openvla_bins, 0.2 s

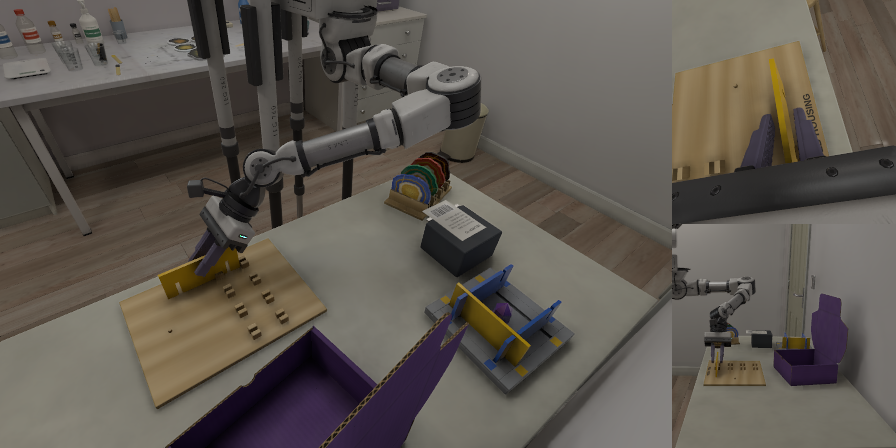R -259 76 701, -59 80 16, -58 -55 60, 23. Base. Camera 587, 3 -75 -66

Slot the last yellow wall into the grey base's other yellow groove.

128 128 128 128 128 128 0 128 128 128
